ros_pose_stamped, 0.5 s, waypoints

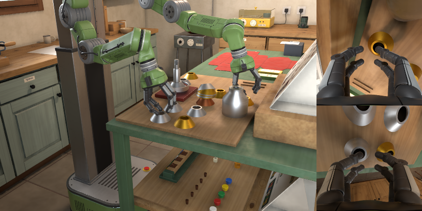R 493 -282 61, 30 5 -95, 94 16 31, 26, tips 18 -21 146, 18 21 147, -18 21 146, -18 -21 147. L 719 36 61, 29 11 -95, -89 -33 -31, 26, tips 19 21 147, 18 -21 146, -18 -21 147, -18 21 146. Base. Camera 974 -1160 481, -46 80 -38, 87 49 -3
right_pose: {position: {x: 0.4932, y: -0.2821, z: 0.0615}, orientation: {x: 0.637, y: 0.755, z: 0.119, w: 0.101}}
right_gripper: {position: 0.0265}
right_thumb: {thumb_x: 0.0184, thumb_y: -0.0211, thumb_z: 0.1464}
right_index: {index_x: 0.0184, index_y: 0.0214, index_z: 0.1465}
right_middle: {middle_x: -0.0184, middle_y: 0.0208, middle_z: 0.1464}
right_ring: {ring_x: -0.0184, ring_y: -0.0207, ring_z: 0.1469}
left_pose: {position: {x: 0.7188, y: 0.0360, z: 0.0613}, orientation: {x: -0.810, y: 0.565, z: -0.089, w: 0.128}}
left_gripper: {position: 0.0262}
left_thumb: {thumb_x: 0.0185, thumb_y: 0.0213, thumb_z: 0.1467}
left_index: {index_x: 0.0184, index_y: -0.0209, index_z: 0.1464}
left_middle: {middle_x: -0.0184, middle_y: -0.0208, middle_z: 0.1466}
left_ring: {ring_x: -0.0184, ring_y: 0.0209, ring_z: 0.1465}
base: {forward: 0.0000, left: 0.0000, turn_left: 0.000}

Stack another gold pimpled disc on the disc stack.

right_pose: {position: {x: 0.4933, y: -0.2820, z: 0.0615}, orientation: {x: 0.637, y: 0.755, z: 0.119, w: 0.101}}
right_gripper: {position: 0.0266}
right_middle: {middle_x: -0.0184, middle_y: 0.0202, middle_z: 0.1464}
right_ring: {ring_x: -0.0184, ring_y: -0.0208, ring_z: 0.1468}
left_pose: {position: {x: 0.7180, y: 0.0362, z: 0.0608}, orientation: {x: -0.810, y: 0.565, z: -0.089, w: 0.128}}
left_gripper: {position: 0.0265}
left_thumb: {thumb_x: 0.0185, thumb_y: 0.0217, thumb_z: 0.1463}
left_index: {index_x: 0.0184, index_y: -0.0211, index_z: 0.1464}
left_middle: {middle_x: -0.0184, middle_y: -0.0204, middle_z: 0.1467}
left_ring: {ring_x: -0.0184, ring_y: 0.0202, ring_z: 0.1466}
base: {forward: 0.0001, left: 0.0000, turn_left: 0.000}
